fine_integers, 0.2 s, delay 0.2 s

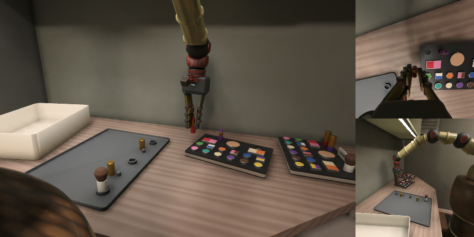R 815 30 85, -1 1 -100, -14 -99 -1, 17. Base. Camera 80 -189 350, 89 34 -31, 37 -93 2
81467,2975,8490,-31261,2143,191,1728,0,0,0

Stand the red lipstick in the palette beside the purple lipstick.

85593,-2322,7450,-31310,2140,28,1101,-8,-10,-2
